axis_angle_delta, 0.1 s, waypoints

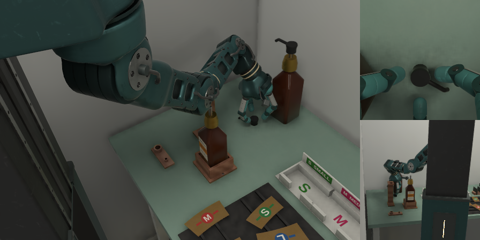R 441 364 40, 0 0 -100, -86 52 0, 42, tips 0 -29 152, 25 15 152, -26 15 152. Base. Camera 125 -483 872, 7 73 -68, 97 -19 -11

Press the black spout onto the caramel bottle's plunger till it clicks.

position: 0.0 0.0 -2.2; rotation: -0.07 0.15 0.99 0.5; gripper: 4.1; thumb: 0.0 0.1 -0.1; index: 0.0 -0.1 0.0; middle: 0.0 0.0 0.0
base: 0.0 0.0 0.0
